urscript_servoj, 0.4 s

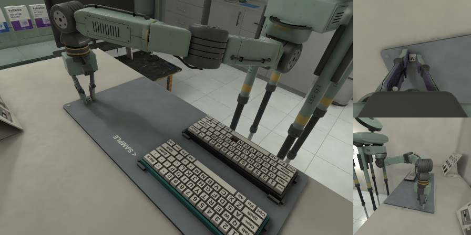R joints -3 103 96 62 -104 -91 34, 796 -303 31, 0 0 -100, -100 4 0, 18. Torso joints 619. Camera 949 334 440, -51 -59 -62, -79 60 8
servoj([-0.0607, 1.7926, 1.6716, 1.0906, -1.8172, -1.5842, 0.5880])
rq_move(217)
set_torso([0.619])

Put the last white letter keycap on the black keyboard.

servoj([-0.0666, 1.8052, 1.6602, 1.0936, -1.8230, -1.5988, 0.5884])
rq_move(227)
